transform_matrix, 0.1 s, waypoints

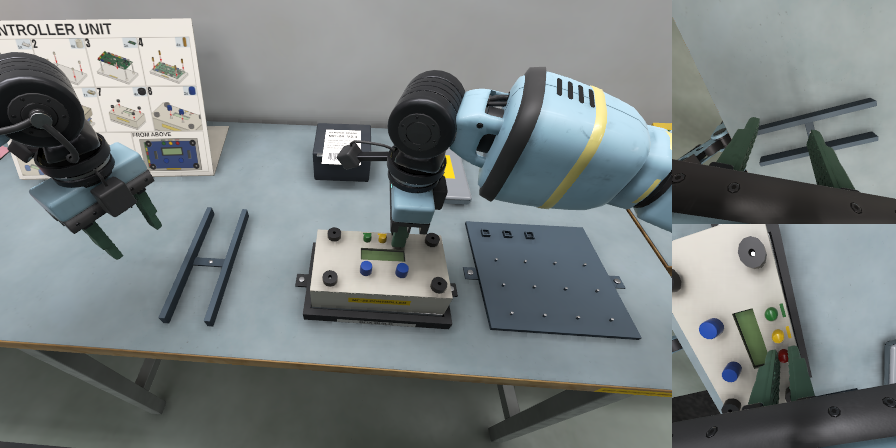R 517 -69 891, 1 0 -100, 100 -2 1, 11. L 469 319 917, -1 0 -100, 88 -48 -1, 55. Base. Head 4 50. Camera 194 5 1293, 64 5 -76, 7 -100 0
right matrix: 0.021 1.000 0.011 0.517 1.000 -0.021 0.000 -0.069 0.000 0.011 -1.000 0.891; gripper: 0.011
left matrix: 0.484 0.875 -0.010 0.469 0.875 -0.484 0.004 0.319 -0.002 -0.011 -1.000 0.917; gripper: 0.055
base: 0.000 0.000 0.000
head: 0.071 0.871

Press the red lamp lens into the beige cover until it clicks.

right matrix: 0.011 1.000 0.005 0.518 1.000 -0.011 0.000 -0.070 0.000 0.005 -1.000 0.875; gripper: 0.000
left matrix: 0.486 0.874 -0.010 0.470 0.874 -0.486 0.004 0.319 -0.002 -0.011 -1.000 0.917
head: 0.063 0.872
